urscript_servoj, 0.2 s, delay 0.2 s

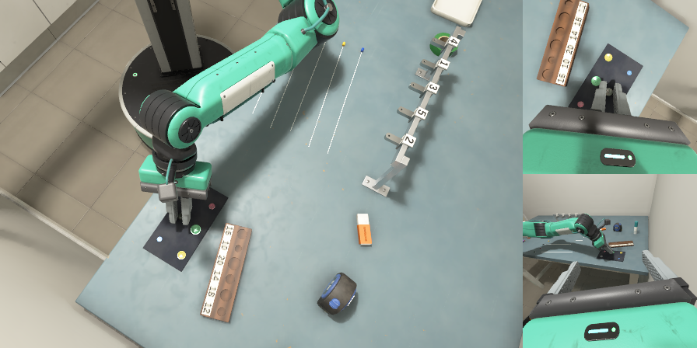R joints 39 43 -2 100 -77 78 -41, 627 -299 289, 39 88 -28, 92 -39 7, 110. L joints 63 14 -61 79 -139 79 35, 754 12 44, 48 -17 -86, -32 -95 0, 13. Torso joints 604. Camera 916 110 656, -33 11 -94, 20 98 4
servoj([0.6832, 0.7526, -0.0403, 1.7503, -1.3366, 1.3568, -0.7106]) # right
rq_move(0) # right
servoj([1.0952, 0.2432, -1.0570, 1.3797, -2.4233, 1.3766, 0.6073]) # left
rq_move(224) # left
set_torso([0.604])

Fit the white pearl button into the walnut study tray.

servoj([1.1818, 0.2164, -1.0226, 1.1600, -2.3818, 1.3234, 0.5119]) # left
rq_move(230) # left
